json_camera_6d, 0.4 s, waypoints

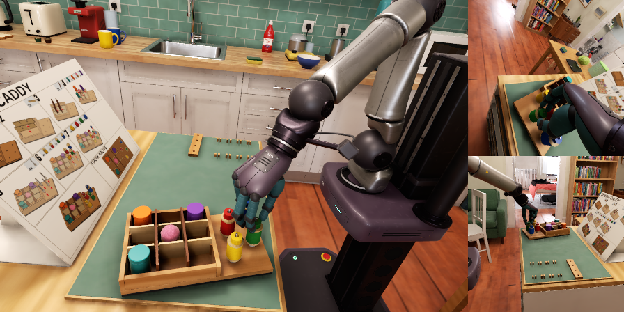R 42 119 519, -10 85 52, -74 29 -61, 22, tips 15 27 124, 24 65 126, 6 63 125, -10 43 56, -22 42 51. Base. Camera 1310, 10 -85 -52
{"arm": {"position": [0.042, 0.119, 0.519], "rotation": [0.667, 0.447, -0.597, -0.739, 0.292, -0.607], "gripper": 0.022, "thumb": [0.015, 0.027, 0.124], "index": [0.024, 0.065, 0.126], "middle": [0.006, 0.063, 0.125], "ring": [-0.010, 0.043, 0.056], "little": [-0.022, 0.042, 0.051]}, "base": [0.000, 0.000, 0.000]}

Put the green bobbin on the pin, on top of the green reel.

{"arm": {"position": [0.042, 0.116, 0.516], "rotation": [0.667, 0.447, -0.597, -0.739, 0.291, -0.608], "gripper": 0.029, "thumb": [0.015, 0.025, 0.124], "index": [0.024, 0.068, 0.126], "middle": [0.006, 0.068, 0.125], "ring": [-0.010, 0.040, 0.066], "little": [-0.022, 0.040, 0.057]}, "base": [0.000, 0.000, 0.000]}
